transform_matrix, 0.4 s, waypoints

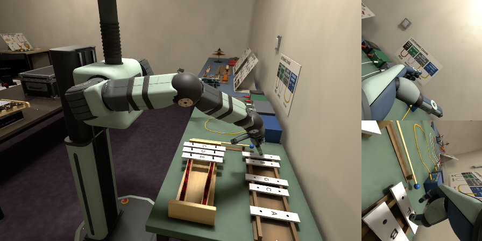R 640 54 56, 44 3 -90, -2 100 2, 20, tips 13 16 105, 13 62 105, 5 37 62, -9 34 55. L 403 329 248, 68 -72 15, -72 -69 -4, 81, tips 13 10 103, 18 -89 104, 3 -89 105, -11 -90 102. Base. Camera 458 -742 528, -17 89 -43, 98 20 2
right matrix: -0.897 -0.022 0.441 0.640 -0.009 0.999 0.031 0.054 -0.442 0.023 -0.897 0.056; gripper: 0.020; thumb: 0.013 0.016 0.105; index: 0.013 0.062 0.105; middle: 0.005 0.037 0.062; ring: -0.009 0.034 0.055
left matrix: -0.130 -0.720 0.682 0.403 0.085 -0.693 -0.716 0.329 0.988 -0.035 0.151 0.248; gripper: 0.081; thumb: 0.013 0.010 0.103; index: 0.018 -0.089 0.104; middle: 0.003 -0.089 0.105; ring: -0.011 -0.090 0.102
base: 0.000 0.000 0.000

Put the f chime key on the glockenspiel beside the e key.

right matrix: -0.894 -0.021 0.447 0.648 -0.008 0.999 0.031 0.048 -0.448 0.025 -0.894 0.033; gripper: 0.021
left matrix: -0.131 -0.720 0.682 0.403 0.085 -0.693 -0.716 0.329 0.988 -0.036 0.152 0.248
